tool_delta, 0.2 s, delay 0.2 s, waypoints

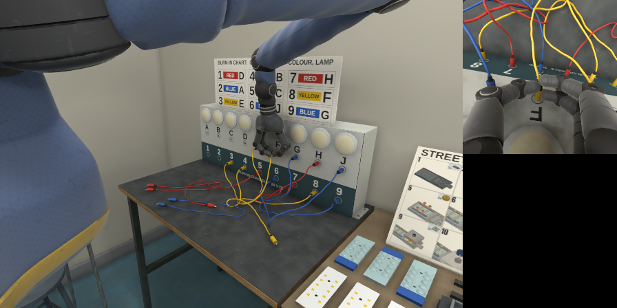R 158 351 996, 15 98 15, -79 3 62, 0, tips 0 -11 159, 15 8 156, -15 12 161. Base. Camera 511, 0 33 94, 100 1 0

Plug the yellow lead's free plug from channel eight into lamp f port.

R496498501500500500500t500516488i500494497m500482491 B500500500
